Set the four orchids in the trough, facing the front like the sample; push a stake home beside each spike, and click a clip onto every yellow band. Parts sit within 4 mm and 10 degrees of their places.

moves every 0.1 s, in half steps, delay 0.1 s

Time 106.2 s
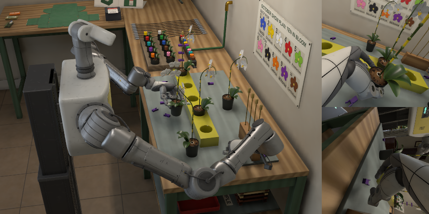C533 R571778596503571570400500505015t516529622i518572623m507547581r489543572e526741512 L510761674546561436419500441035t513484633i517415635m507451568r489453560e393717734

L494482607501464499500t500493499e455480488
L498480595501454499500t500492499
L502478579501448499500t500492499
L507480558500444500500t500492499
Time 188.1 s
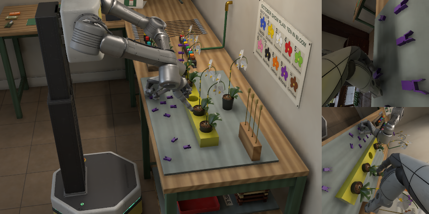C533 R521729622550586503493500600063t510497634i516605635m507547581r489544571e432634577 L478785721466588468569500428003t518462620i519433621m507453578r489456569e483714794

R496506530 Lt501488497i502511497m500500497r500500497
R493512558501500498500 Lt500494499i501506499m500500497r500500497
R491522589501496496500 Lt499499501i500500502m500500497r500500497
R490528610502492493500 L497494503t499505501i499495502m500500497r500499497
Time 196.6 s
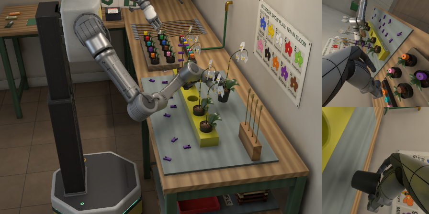C533 R567758698574561472535500594034t514515626i516584626m507548569r489546561e470733619 L488734833548587512476500597013t516470623i518429624m507453580r489456571e390640875

R399468508t500512498m500501499
R396482507t500512498
R396492505t500512498
R402500505t500512498
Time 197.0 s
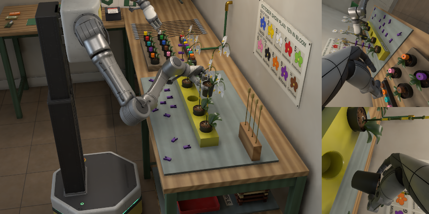C533 R546754700574561472535500594035t514515626i516584626m507549568r489546560e462737615 L488734833549587512476500597013t516470623i518429624m507453580r489456571e390641875

R414504504t500512498
R436510502t500512498
R459516503t500512498
R482512501t500512498
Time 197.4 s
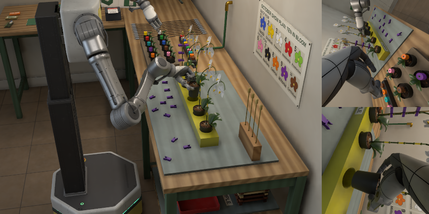C533 R533755701574561472535500594035t514516626i516584626m507549568r489546560e455740614 L488734833549587512476500597013t516470623i518429624m507453580r489456571e390641875

Rt500512498
Rt500512499
Rt500512499
R497500497499502498500t500512498
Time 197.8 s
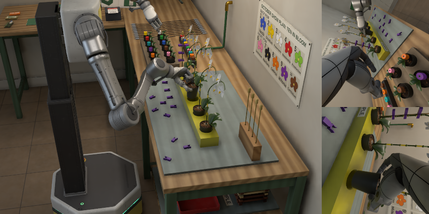C533 R532757701574561472536500593035t514516626i516584626m507549568r489546560e453742614 L488734833549587512476500597013t516470623i518429624m507453580r489456571e390641875

R499506496496506493500t500512498
R501514498494508487500t500512498
R501522498497506488500t500512498
R499526498498504494500t500512498
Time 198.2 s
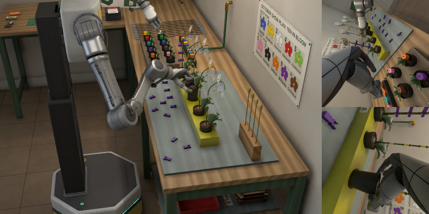C533 R533759700576556467540500592035t514516626i516584626m507549568r489546560e449745617 L488734833549587512476500597013t516470623i518429624m507453580r489456571e390641875

R498528499t500512498
R499528498t500512498
R499528496t500512498
R499528496t500512498e492502500
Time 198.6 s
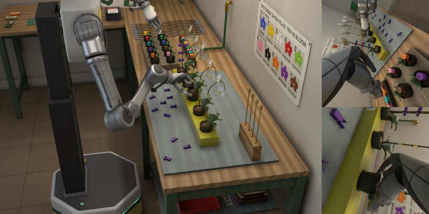C533 R533765701576555466540500591035t514516626i516584626m507549568r489546560e447747618 L488734833549587512476500597013t516470623i518429624m507453580r489456571e390641875

R498524499t499512498e494500500
R498518499t499512498e496500501
Rt499512498
Rt499511498
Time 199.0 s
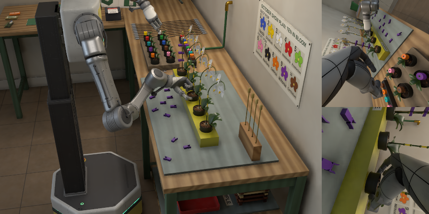C533 R533769700576555466540500591035t514516626i516584626m507549568r489546560e445747618 L488734833549587512476500597013t516470623i518429624m507453580r489456571e390641875

Rt499512498
Rt499512498
Rt499509499i501492499
Rt500503500i501497500
Rt500500501i500500501
Rt500499501i500501501
Rt500499501i500501501
Rt500499501i500501501
Rt499498503i500502504
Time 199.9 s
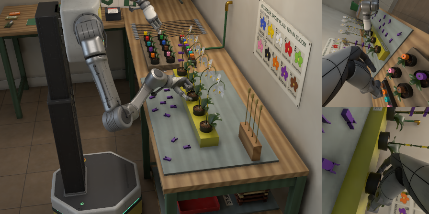C533 R533770700576555466540500591038t513514627i516587627m507549568r489546560e445747618 L488734833549587512476500597013t516470623i518429624m507453580r489456571e390641875

Rt498494506i500506507m500499504r500499503
Rt498492506i500509507m500499506r500498506
Rt498491504i500510504m500500506r500497507
Rm500500507r500498507
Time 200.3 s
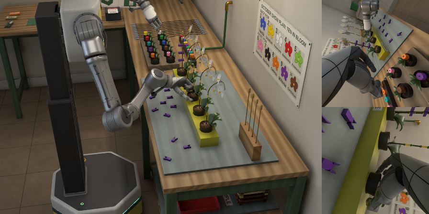C533 R533770700576555466540500591049t511507633i516595635m507547572r489545564e445747618 L488734833549587512476500597013t516470623i518429624m507453580r489456571e390641875

Rm500500506r500499505
R494498500m500499505
R475490507
R452482515r500500501
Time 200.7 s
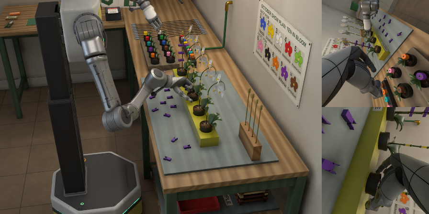C533 R531769701576555466540500592055t511502634i516599636m507547580r489543570e444747618 L488734833548587512476500597013t516470623i518429624m507453580r489456571e390641875

R443480519
R449484518
R470490510
hold
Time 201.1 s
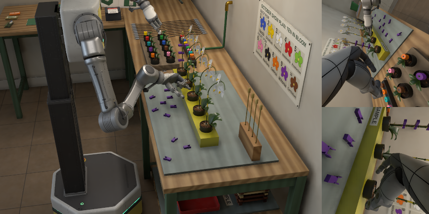C533 R521766705576555467540500592055t511502634i516600636m507547580r489543571e440750620 L488734833549587512476500597013t516470623i518429624m507453580r489456571e390641875

hold
hold
R498498499
hold
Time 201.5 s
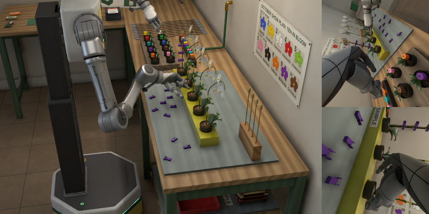C533 R521766705576555466540500591055t511502634i516600636m507547580r489543571e440750621 L488734833549587512476500597013t516470623i518429624m507453580r489456571e390641875

R496484501t500501500i500497500
R495458503500502500500t501504500i501494499
R492426508502504501500t502508497i501491495
R489396513506508500500t502509494i500490492e546506540
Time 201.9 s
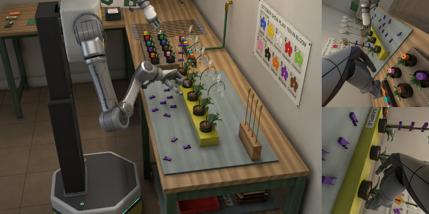C533 R520760706576555466541500591050t511505634i516595635m507547580r489543571e441750622 L488734833549587512476500597013t516470623i518429624m507453580r489456571e390641875

R486378516508512498500t502509492i500490490e555510560
R486370518509514494500t502509491i500490493e560510579
R488366518512516491500t502509493i501490496e565508597
R491366515515520488500t502509496i500497499e570502608
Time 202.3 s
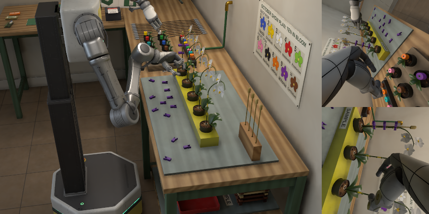C533 R518732710575556463549491587028t514519624i517579624m507547580r489543571e454752638 L488734833549587512476500597013t516470623i518429624m507453580r489456571e390641875

R497366513516522483500t501507499i500497500e557502630
R504366509517526479500t501505500i500497500e551494638
R517368502520528474500t499495503i501496499
R535374493519530472500t499493501i500499500
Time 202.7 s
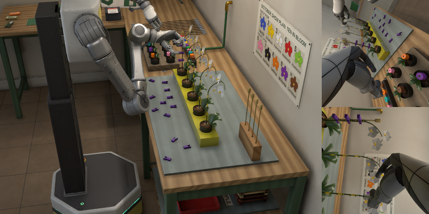C533 R518708712575552459559476577020t515525623i517576624m507547580r489543571e463752658 L488734833549587512476500597013t516470623i518429624m507453580r489456571e390641875

R559392480519528472500t500497499i500499500
R582414466518526473500t501502498i500500501
R600440449515522477500e545466467
R610462438513516486500t501505500e533474446
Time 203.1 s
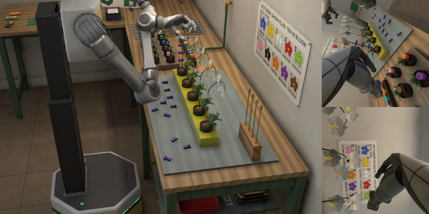C533 R532687707575544451566455560023t515521622i517575624m507547580r489543571e476744669 L488734833549587512476500597013t516470623i518429624m507453580r489456571e390641875

R612484429511510493500t500503500i500497499e521480439
R609500421510506499500t500507499i501493498m500500497r500501498
R604512415510504506500t500502500i500501500m500500501r500501500
R598520410510502514500m500500501r500500501
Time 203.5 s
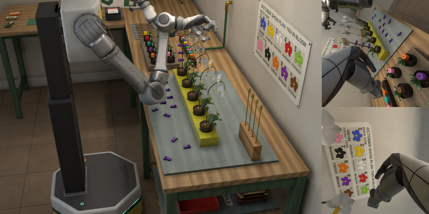C533 R556685692572547449570450551016t516527622i518571623m507547578r489544570e482739658 L488734833549587512476500597013t516470623i518429624m507453580r489456571e390641875

R590528402510502520500
R580536396509502527500
R570542388511500534500
R560544383513500540500
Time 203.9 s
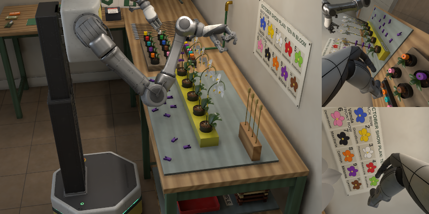C533 R573692673561562451578460547018t516527622i517575624m507547580r489543572e484736647 L488734833549587512476500597013t516470623i518429624m507453580r489456571e390641875

R551548381516500543500e518456435
R542552379517502547500e517450431
R534554379519502547500
R526554388518502545500
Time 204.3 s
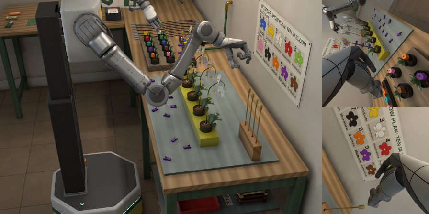C533 R583703649537583458588482543018t516527622i517575624m507547580r489543572e487727635 L488734833549587512476500597013t516470623i518429624m507453580r489456571e390640875

R519550408516502537500
R511540433513502526500
R504526462510502514500
R498512484
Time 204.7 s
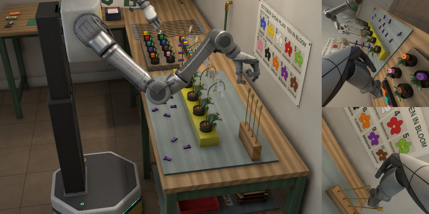C533 R586714633516593468591499541018t516527622i517575624m507547580r489543572e490720628 L488734833549587512476500597013t516470623i518429624m507453580r489456571e390640875

R497502497
hold
hold
R501512496498500501500t500504500i500496500
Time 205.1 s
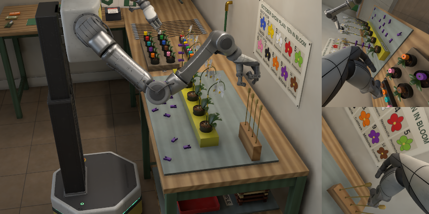C533 R586714632515594469591499541018t516527622i517575624m507547580r489543572e490720628 L488734833549587512476500597013t516470623i518429624m507453580r489456571e390640875

R502524493t500503499i500497499r500500499
R502532491t501506499i501494498m500500498r500501497
R502530493500500500500t500502500i500498500m499500500r500501500
R500522494t500502500i500497500
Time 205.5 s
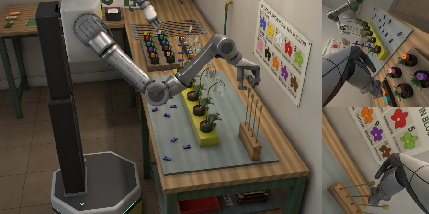C533 R587720631514594468591500541012t517531622i518571623m507547579r489544570e488721627 L488734833549587512476500597013t516470623i518429624m507453580r489456571e390640875

R499510496t500499501i500500501m500500501r500499502
hold
hold
R498500499t500502500i500498500
R498504499t501506500i500495500
